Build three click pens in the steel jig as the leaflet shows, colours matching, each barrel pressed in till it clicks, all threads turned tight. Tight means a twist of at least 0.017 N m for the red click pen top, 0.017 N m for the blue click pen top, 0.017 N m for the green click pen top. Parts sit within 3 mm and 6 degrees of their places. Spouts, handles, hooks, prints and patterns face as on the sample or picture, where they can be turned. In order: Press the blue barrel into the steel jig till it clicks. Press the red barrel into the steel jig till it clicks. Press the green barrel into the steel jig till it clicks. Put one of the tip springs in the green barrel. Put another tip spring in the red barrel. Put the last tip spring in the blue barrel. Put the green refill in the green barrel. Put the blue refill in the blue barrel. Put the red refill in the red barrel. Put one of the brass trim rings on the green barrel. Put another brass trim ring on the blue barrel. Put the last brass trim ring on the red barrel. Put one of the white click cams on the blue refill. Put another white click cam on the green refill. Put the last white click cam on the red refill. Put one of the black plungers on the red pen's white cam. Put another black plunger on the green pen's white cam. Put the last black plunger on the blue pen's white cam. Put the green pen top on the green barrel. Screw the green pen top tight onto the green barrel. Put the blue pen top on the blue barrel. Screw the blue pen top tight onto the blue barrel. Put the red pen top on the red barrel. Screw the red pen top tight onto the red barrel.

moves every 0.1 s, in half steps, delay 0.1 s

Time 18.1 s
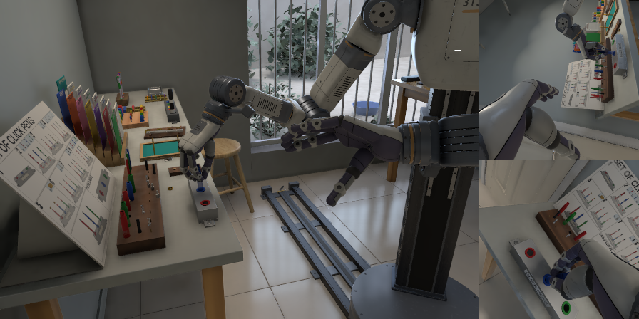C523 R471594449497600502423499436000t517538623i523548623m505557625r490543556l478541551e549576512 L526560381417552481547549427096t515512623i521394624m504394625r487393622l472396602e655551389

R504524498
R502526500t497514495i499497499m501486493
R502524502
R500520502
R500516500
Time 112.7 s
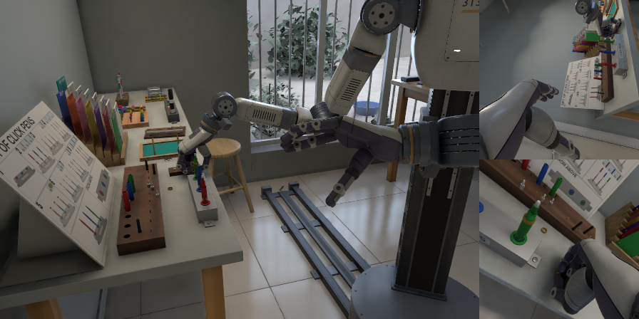C523 R461608490500600500404500473002t517534606i518557608m506544570r490540562l479540556e561580514 L526560381417552481547549427096t515512623i521394624m504394625r487393622l472396602e655551389

R500408498500472500500i501497499
R501396490500464500500
R505400475500458500500
R513428444500454500500
R517456415500452500500
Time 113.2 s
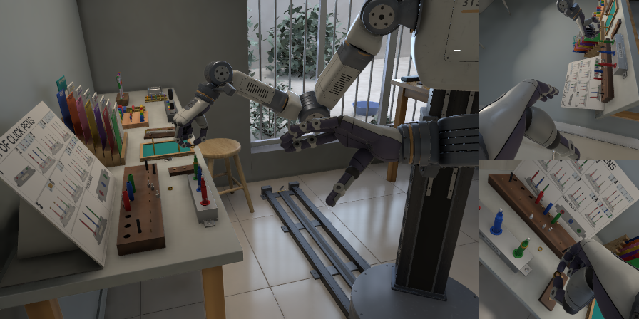C523 R462586486499600500415500448001t517534606i519557608m506544569r490541562l479540556e553574520 L526560381417552481547549427096t515512623i521394624m504394625r487393622l472396602e655551389

R521484396500454498500
R522494392498456498500e470494470
R523500394498462498500
R521502400500468500500
R516506419500480500500
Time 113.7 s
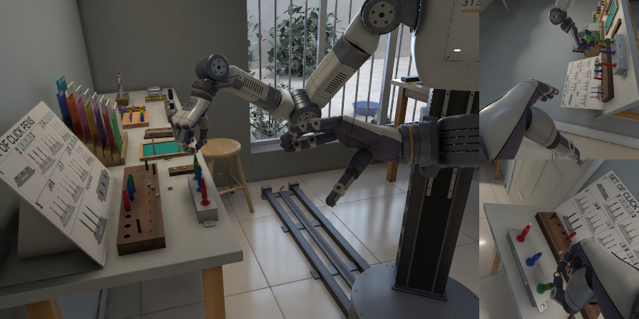C523 R467583461500600500440500420001t517534606i519557608m506544569r490541562l479540556e545571516 L526560381417552481547549427096t515512623i521394624m504394625r487393622l472396602e655551389

R512510438498488500500
R508508465
R504504487
hold
hold
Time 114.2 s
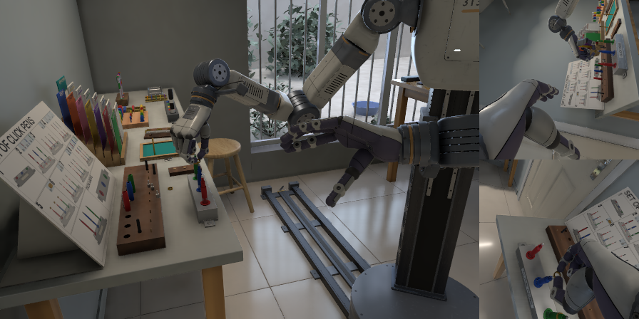C523 R470584450500600500447500416001t517534606i519557608m506544569r490541562l479540556e542571511 L526560381417552481547549427096t515512623i521394624m504394625r487393622l472396602e655551389

hold
R498502500493500493500
R498502502486500488500
R498502502482500484500
R500502502482500484500
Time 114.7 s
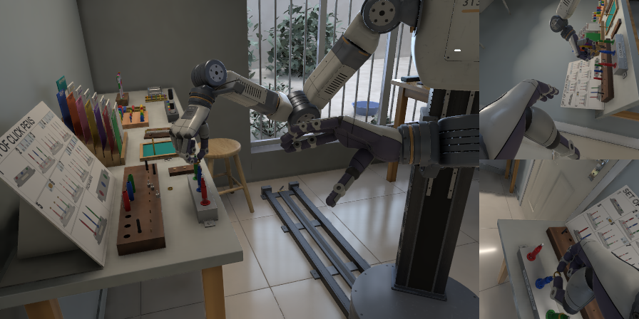C523 R470585450505600494446498416001t517534606i519557608m506544569r490541562l479540556e542571511 L526560381417552481547549427096t515512623i521394624m504394625r487393622l472396602e655551389

R501504504482500482500
R500504502482500484500
R500508502489500489500
R500514500
R500520500
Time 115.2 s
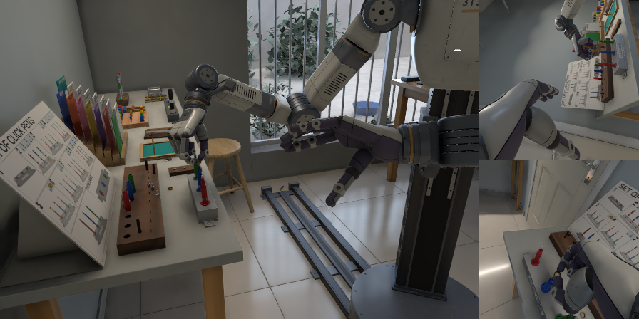C523 R470586450518597481446493416001t517534606i519557608m506544569r490541562l479540556e542572509 L526560381417552481547549427096t515512623i521394624m504394625r487393622l472396602e655551389

R500520500
R500514500
hold
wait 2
R500504500
R500508500
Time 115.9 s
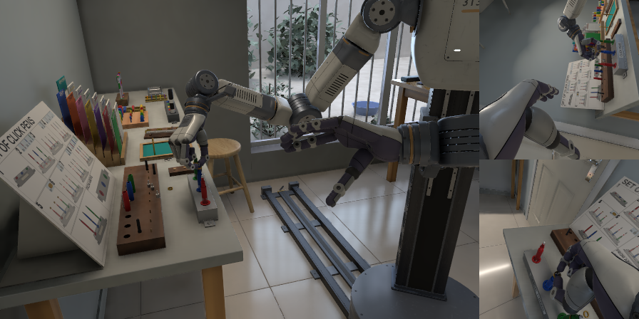C523 R470589450517597481446493416001t517534606i519557608m506544569r490541562l479540556e543573508 L526560381417552481547549427096t515512623i521394624m504394625r487393622l472396602e655551389

R500512500
R500510500
R500506500
hold
hold
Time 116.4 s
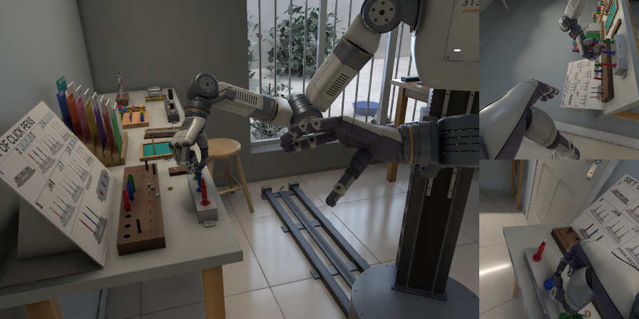C523 R470591450517597481446493416001t517534606i519557608m506544569r490541562l479540556e544573508 L526560381417552481547549427096t515512623i521394624m504394625r487393622l472396602e655551389

Rt501501500i500498499
Rt500501500i500499500
Rt500499500i500501500
Rt500496501i500504500
Rt500494501i500506500
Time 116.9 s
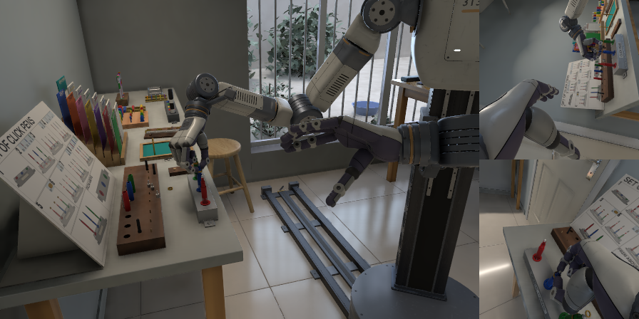C523 R470591450517597481446493416003t517533607i519558608m506544569r490541562l479540556e544573508 L526560381417552481547549427096t515512623i521394624m504394625r487393622l472396602e655551389

Rt500496500i499508500m500500502r500500502l500500501
Rt500498499m500500504l500499502
Rr500499503l500499503
R500496500m500500503r500500502
R500474500i499500499r500500502
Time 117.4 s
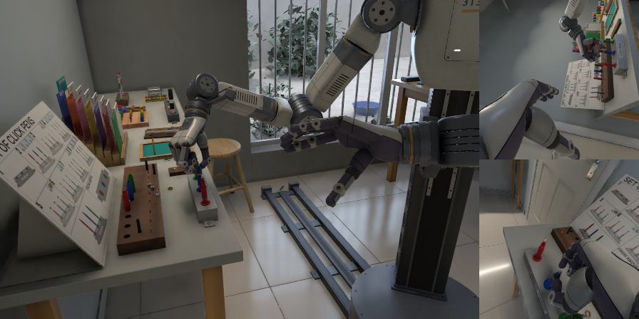C523 R470591450517597481446493416011t517528606i518566608m506544573r490540565l478539559e544573508 L526560381417552481547549427096t515512623i521394624m504394625r487393622l472396602e655551389

R496452502500500502500r500500501
R483454512505494507500
R469474522509488511500
R461494527510484515500
R463506527510484517500
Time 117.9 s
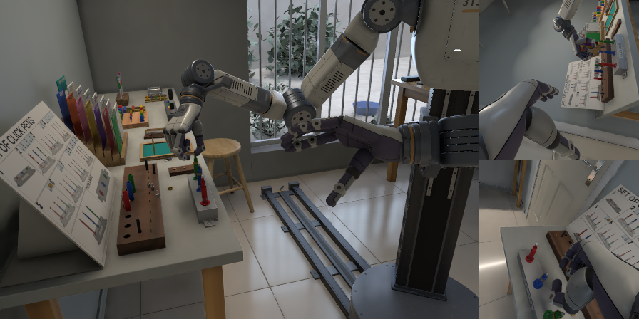C523 R465583454512598487452494412011t517528606i517566607m506544574r490540566l478539559e538568511 L526560381417552481547549427096t515512623i521394624m504394625r487393622l472396602e655551389

R467512526510484519500
R469512524510484519500
R471512522510482519500
R472510520510484519500
R474510519510484519500
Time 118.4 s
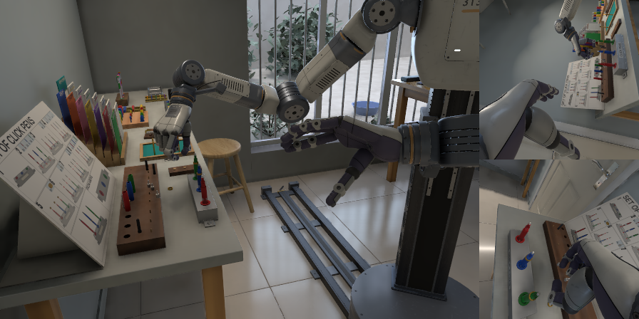C523 R456586460497600496466495406011t517528606i517566607m506544574r490540566l478539559e534565514 L526560381417552481547549427096t515512623i521394624m504394625r487393622l472396602e655551389

R473510522509484519500
R475512521509482519500
R475514521507484519500
R476518519507484519500
R478524519505484520500
